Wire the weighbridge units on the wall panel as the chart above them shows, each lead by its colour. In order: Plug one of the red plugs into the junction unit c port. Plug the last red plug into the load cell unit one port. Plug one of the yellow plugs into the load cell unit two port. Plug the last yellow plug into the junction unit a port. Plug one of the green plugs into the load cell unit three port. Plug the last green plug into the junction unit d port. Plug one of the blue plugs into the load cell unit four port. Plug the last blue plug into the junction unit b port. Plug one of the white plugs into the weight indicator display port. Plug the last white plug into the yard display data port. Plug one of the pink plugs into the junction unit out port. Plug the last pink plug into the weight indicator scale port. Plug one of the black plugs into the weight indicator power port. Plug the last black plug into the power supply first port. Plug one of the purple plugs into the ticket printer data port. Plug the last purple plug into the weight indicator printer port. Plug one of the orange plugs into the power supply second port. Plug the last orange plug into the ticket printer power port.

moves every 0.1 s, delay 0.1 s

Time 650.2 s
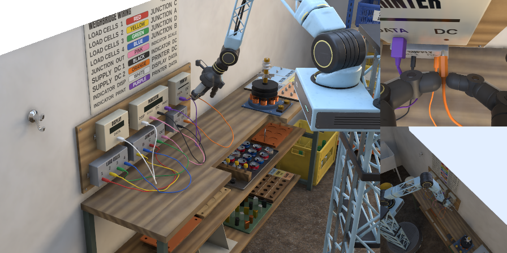C527 R510762829450583524552507585005t500485658i530593677m500513662r470607671e571597781

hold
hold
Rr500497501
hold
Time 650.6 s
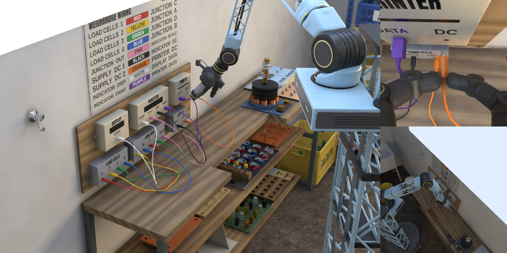C527 R510762829450583524552507585005t500485658i530594677m500513662r470607671e571597781

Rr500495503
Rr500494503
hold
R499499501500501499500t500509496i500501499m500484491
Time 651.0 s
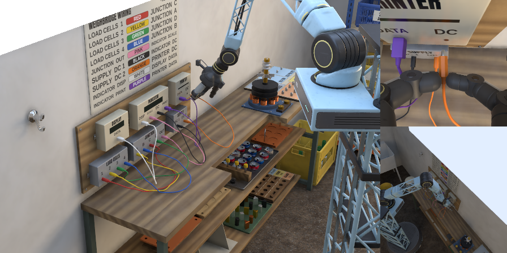C527 R510762829450583524552507585005t500485658i530594677m500513662r470602673e571597781

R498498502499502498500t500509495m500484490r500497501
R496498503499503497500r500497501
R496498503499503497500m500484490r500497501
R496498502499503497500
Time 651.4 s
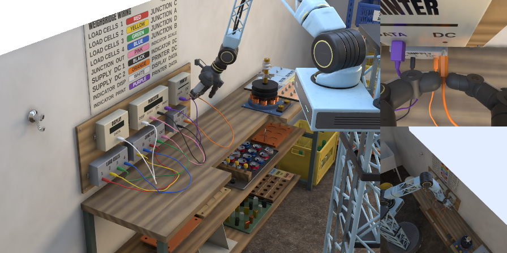C527 R509762830452585524554506584005t500485658i530595676m500513662r470597675e571597781

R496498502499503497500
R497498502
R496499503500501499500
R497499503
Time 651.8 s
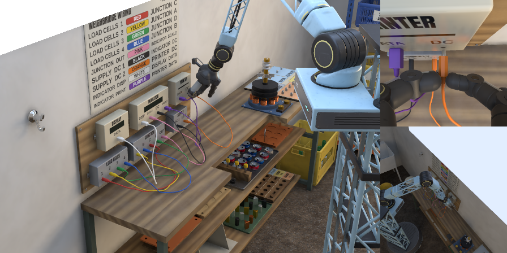C527 R508761831456586525557506582005t500485658i530595676m500513662r470595676e570596780

R496499502
hold
R498499501t500512493m500481488
Rt500513492m500478486
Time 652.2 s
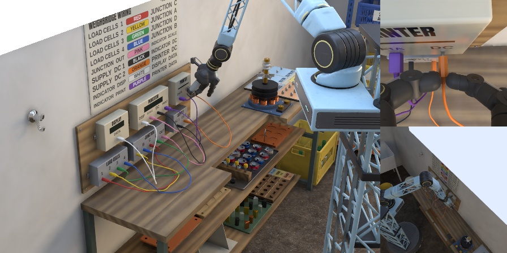C527 R507761832457587525557505582005t500485658i530595676m500513662r470595676e570597780

Rt500515491m500476484
Rt500517489m500473481
R499500500501500501500t500521486m500468475
R499501499504500506500t500522485m500466473
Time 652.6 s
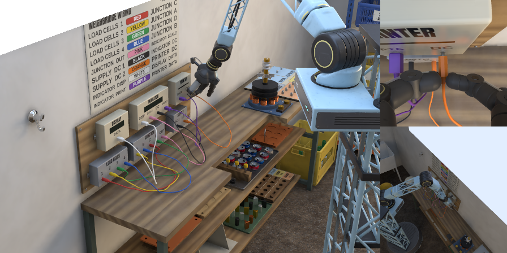C527 R507761832457587525557505582005t500485658i530595676m500513662r470595676e570596780

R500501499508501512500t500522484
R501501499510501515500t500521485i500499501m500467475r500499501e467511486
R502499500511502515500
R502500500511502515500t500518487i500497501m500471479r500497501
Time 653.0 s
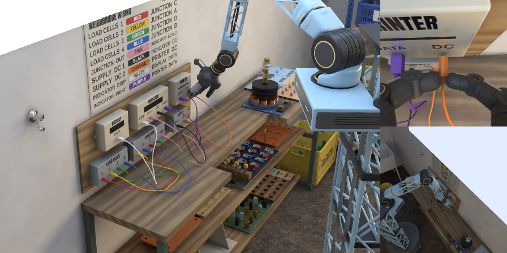C527 R506761832446578532557506582004t500485659i530595676m500513662r470595676e561599776

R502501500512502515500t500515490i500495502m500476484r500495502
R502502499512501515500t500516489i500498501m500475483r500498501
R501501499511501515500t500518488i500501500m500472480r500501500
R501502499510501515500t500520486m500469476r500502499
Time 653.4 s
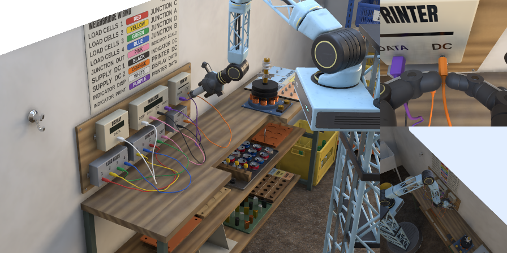C527 R506761832432559544557505582004t500485659i530591678m500513662r470591678e555608777

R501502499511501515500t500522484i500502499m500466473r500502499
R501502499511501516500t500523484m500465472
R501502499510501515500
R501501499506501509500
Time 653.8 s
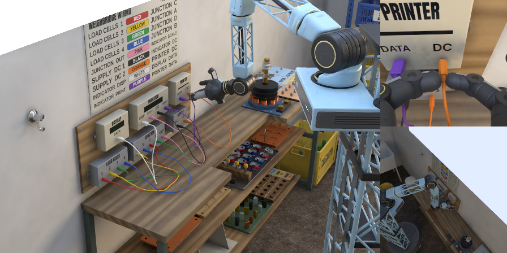C527 R506761832423537552557505582004t500485659i530593677m500513662r470593677e556621784

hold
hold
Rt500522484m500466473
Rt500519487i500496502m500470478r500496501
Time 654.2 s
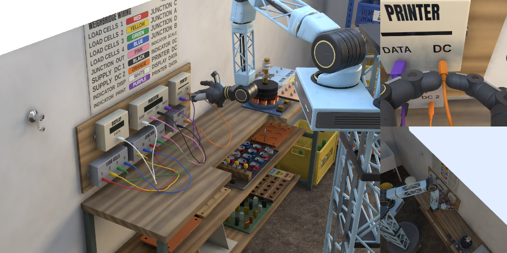C527 R506761832421528554557505582004t500485659i530594677m500513662r470594677e557627786

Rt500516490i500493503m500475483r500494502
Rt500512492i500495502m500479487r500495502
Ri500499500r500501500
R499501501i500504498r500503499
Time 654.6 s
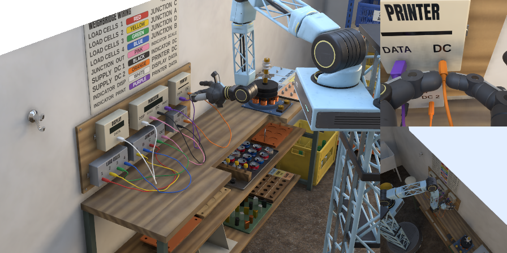C527 R506761832421528554557505582004t500485660i530589679m500513662r470589678e557627786

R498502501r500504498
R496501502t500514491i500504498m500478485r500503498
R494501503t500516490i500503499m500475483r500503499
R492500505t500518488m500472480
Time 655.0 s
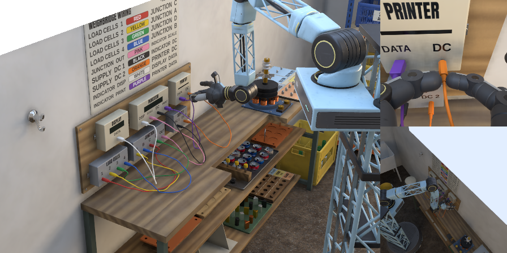C527 R506761832421528554557505582004t500485659i530592677m500513662r470592677e557627787

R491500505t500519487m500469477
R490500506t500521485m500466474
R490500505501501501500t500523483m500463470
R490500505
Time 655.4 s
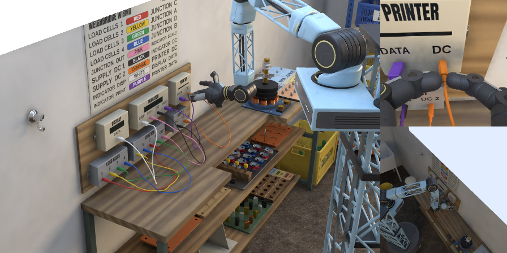C527 R505761833420528554557505582004t500486659i530594676m500513662r470594677e557627787

Rm500463471
hold
hold
R491500505500500500500t500521485i500502499m500465473r500502499
R493500504t500512491i500513493m500477484r500513493
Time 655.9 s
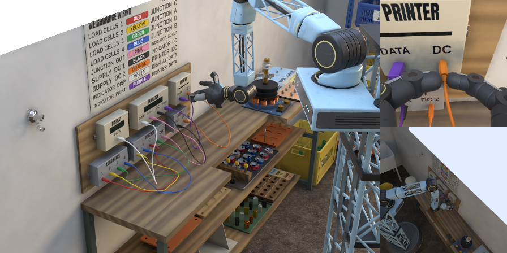C527 R505762832420527554557505582004t500486659i530594676m500513662r470594677e557628787

R495500503t500501497i500521488m500495495r500520488
R495500502t500496499i500523486m500503498r500521487
Rt500496499i500519486m500504498r500519487
Rt500495500i500512491m500504499r500513490
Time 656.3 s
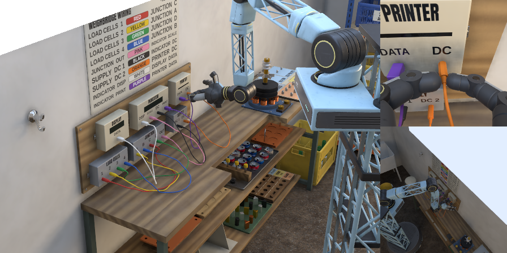C527 R505761833420527554557505582006t500485657i530616664m500514660r470615665e557628787

Rt500495501
R498500499t500495501m500501500
Rt500495502r500504497
Rm500499501
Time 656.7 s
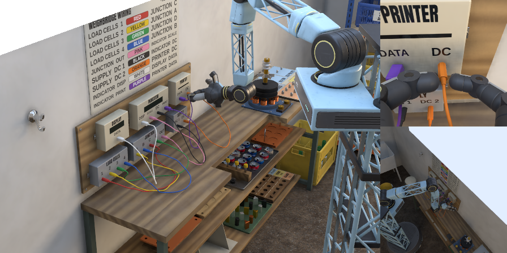C527 R505761833420527554557505582012t500482657i530625657m500517659r470621660e557628787

Rr500503497
hold
hold
R504494495t500497502e497494496
R511487492
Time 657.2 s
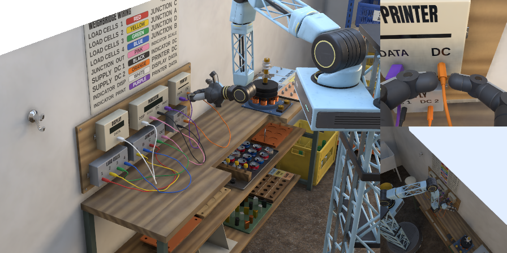C527 R505761833420527554557505582012t500481657i530625657m500516660r470625657e557628787

R517481489
R521479487t500500501
R528480484t500502499
R533480479t500501499m500502500
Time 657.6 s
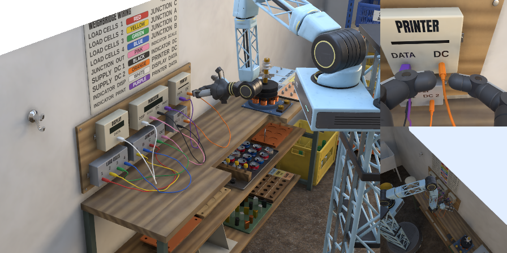C527 R512754829421528554557505582014t500479659i530625657m500516660r470625657e558621785

R534481471t500500499m500503500
R530481464m500502499
R519483456t500496500m500504500
R509484451t500499500m500501500e492491491
